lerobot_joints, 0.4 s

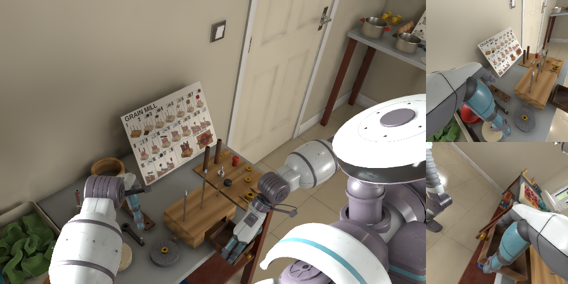R joints 76 60 -94 132 58 -40 -20, 398 -85 803, 12 0 -99, -3 100 -1, 106, tips 22 -6 153, 29 121 156, 6 119 155. L joints 72 61 -54 116 80 -58 20, 633 172 1012, -17 -26 -95, -84 55 0, 119, tips 21 14 152, 30 -130 154, 6 -130 154. Torso joints 497. Base. Camera -22 675 1992, 47 -59 -65, -72 -69 11
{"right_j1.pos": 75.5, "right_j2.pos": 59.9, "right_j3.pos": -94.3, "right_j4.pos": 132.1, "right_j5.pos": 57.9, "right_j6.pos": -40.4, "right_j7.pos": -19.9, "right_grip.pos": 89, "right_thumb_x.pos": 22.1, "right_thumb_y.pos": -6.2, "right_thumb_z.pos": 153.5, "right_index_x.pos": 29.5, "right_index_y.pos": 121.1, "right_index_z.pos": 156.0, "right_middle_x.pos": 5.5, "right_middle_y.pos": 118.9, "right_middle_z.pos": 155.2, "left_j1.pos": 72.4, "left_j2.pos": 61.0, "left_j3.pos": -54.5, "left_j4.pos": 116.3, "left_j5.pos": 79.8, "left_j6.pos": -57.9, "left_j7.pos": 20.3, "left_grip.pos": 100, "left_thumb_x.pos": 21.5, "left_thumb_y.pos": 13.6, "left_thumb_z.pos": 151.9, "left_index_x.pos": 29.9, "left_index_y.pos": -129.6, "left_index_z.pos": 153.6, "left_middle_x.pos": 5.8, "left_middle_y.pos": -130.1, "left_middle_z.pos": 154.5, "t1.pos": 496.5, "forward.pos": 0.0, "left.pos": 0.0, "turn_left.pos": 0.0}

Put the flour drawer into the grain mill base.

{"right_j1.pos": 76.4, "right_j2.pos": 61.1, "right_j3.pos": -94.8, "right_j4.pos": 130.0, "right_j5.pos": 65.4, "right_j6.pos": -35.7, "right_j7.pos": -26.7, "right_grip.pos": 77, "right_thumb_x.pos": 23.8, "right_thumb_y.pos": 38.7, "right_thumb_z.pos": 154.5, "right_index_x.pos": 29.3, "right_index_y.pos": 98.1, "right_index_z.pos": 159.0, "right_middle_x.pos": 5.5, "right_middle_y.pos": 108.9, "right_middle_z.pos": 154.8, "left_j1.pos": 72.4, "left_j2.pos": 61.0, "left_j3.pos": -54.5, "left_j4.pos": 116.3, "left_j5.pos": 79.8, "left_j6.pos": -57.9, "left_j7.pos": 20.3, "left_grip.pos": 100, "left_thumb_x.pos": 21.5, "left_thumb_y.pos": 13.6, "left_thumb_z.pos": 151.9, "left_index_x.pos": 29.9, "left_index_y.pos": -129.6, "left_index_z.pos": 153.6, "left_middle_x.pos": 5.8, "left_middle_y.pos": -130.1, "left_middle_z.pos": 154.5, "t1.pos": 496.6, "forward.pos": 0.1, "left.pos": 0.0, "turn_left.pos": 0.0}
